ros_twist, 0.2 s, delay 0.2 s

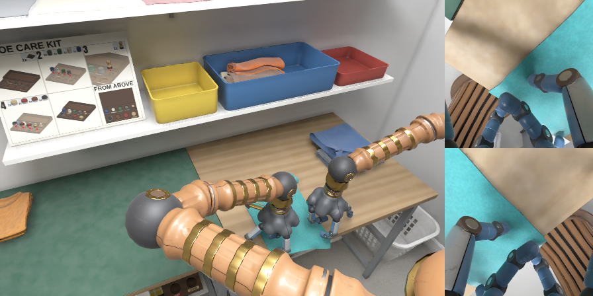R 555 -41 32, 0 6 -100, -100 2 0, 49, tips 0 -35 179, 139 0 161, 0 35 179, 22 0 137. L 556 134 32, 0 -6 -100, 100 -2 0, 50, tips 0 34 179, 140 0 161, 0 -35 179, 23 0 138. Base. Camera 85 512 920, 72 -27 -64, -35 -94 1

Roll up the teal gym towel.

right_twist: {linear: {x: 0.000, y: 0.000, z: -0.003}, angular: {x: 0.00, y: 0.00, z: 0.00}}
right_gripper: {position: 0.049}
right_thumb: {thumb_x: 0.000, thumb_y: 0.000, thumb_z: 0.000}
right_index: {index_x: 0.000, index_y: 0.000, index_z: 0.000}
right_middle: {middle_x: 0.000, middle_y: 0.000, middle_z: 0.000}
right_ring: {ring_x: 0.000, ring_y: 0.000, ring_z: 0.000}
left_twist: {linear: {x: 0.001, y: 0.002, z: -0.003}, angular: {x: 0.00, y: 0.00, z: 0.00}}
left_gripper: {position: 0.049}
left_thumb: {thumb_x: 0.000, thumb_y: 0.000, thumb_z: 0.000}
left_index: {index_x: 0.000, index_y: 0.000, index_z: 0.000}
left_middle: {middle_x: 0.000, middle_y: 0.000, middle_z: 0.000}
left_ring: {ring_x: 0.000, ring_y: 0.000, ring_z: 0.000}
cmd_vel: {linear: {x: 0.000, y: 0.000}, angular: {z: 0.00}}
